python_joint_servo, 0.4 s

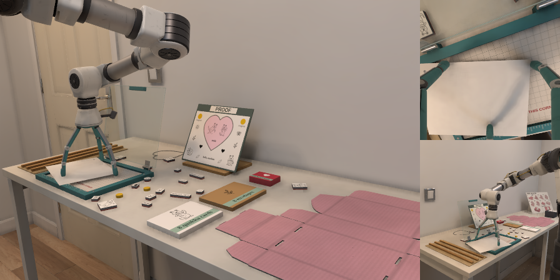R joints 46 67 -74 112 -116 71 54, 380 -273 25, 5 2 -100, -99 12 -5, 175, tips 0 -96 199, 83 48 200, -83 48 200. Torso joints 497. Base. Camera -866 -535 394, 97 -10 -23, -11 -99 -4
arm.servo_j([0.811, 1.167, -1.287, 1.955, -2.032, 1.243, 0.936])
arm.gripper.move(0.175)
arm.move_thumb(0.000, -0.096, 0.199)
arm.move_index(0.083, 0.048, 0.200)
arm.move_middle(-0.083, 0.048, 0.200)
torso.move(0.497)
base.move(0.000, 0.000, 0.000)

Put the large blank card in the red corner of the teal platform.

arm.servo_j([0.842, 1.106, -1.311, 1.938, -2.055, 1.266, 0.698])
arm.gripper.move(0.164)
arm.move_index(0.082, 0.046, 0.200)
arm.move_middle(-0.076, 0.048, 0.202)
